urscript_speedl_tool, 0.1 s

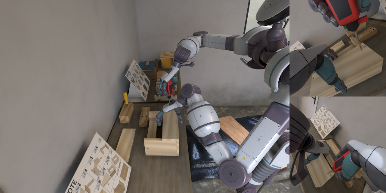R 101 581 1054, 0 100 0, -91 0 -43, 35, tips 7 29 151, 31 79 154, 7 88 155. L 93 729 944, -2 100 -2, 99 1 -11, 115, tips 21 10 153, 30 -125 155, 6 -125 155. Base. Camera 1704, -5 49 87, 100 9 0

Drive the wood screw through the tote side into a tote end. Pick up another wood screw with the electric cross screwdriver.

speedl(in_tool([-0.011, 0.003, -0.001, 0.00, 0.00, 0.00]), a=5) # right
rq_move(212) # right
set_thumb([0.000, 0.000, 0.000]) # right
set_index([0.000, 0.000, 0.000]) # right
set_middle([0.000, 0.000, 0.000]) # right
speedl(in_tool([0.000, 0.000, 0.000, 0.00, 0.00, 0.00]), a=5) # left
rq_move(9) # left
set_thumb([0.000, 0.000, 0.000]) # left
set_index([0.000, 0.000, 0.000]) # left
set_middle([0.000, 0.000, 0.000]) # left
set_base([0.000, 0.000, 0.00])
